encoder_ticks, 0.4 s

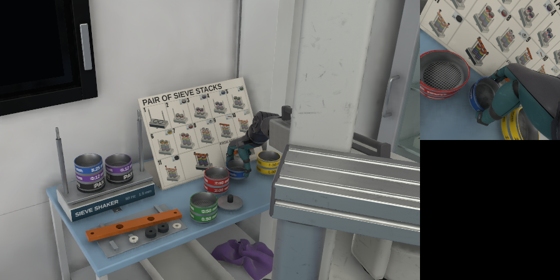R joints -34 78 163 14 -43 -24, 632 447 43, 1 0 -100, 64 77 0, 75, tips 15 3 123, 24 94 122, 6 91 123, -8 30 73, -16 30 64. Torso joints 679. Base. Camera -677 154 814, 86 26 -45, 30 -96 2
1662,2934,163,2211,1563,1775,75,15,3,123,24,94,122,6,91,123,-8,30,73,-16,30,64,679,0,0,2048

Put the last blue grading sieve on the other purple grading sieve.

1624,3007,145,2165,1499,1850,60,16,22,121,23,82,124,6,83,123,-8,28,66,-16,30,60,679,0,0,2048
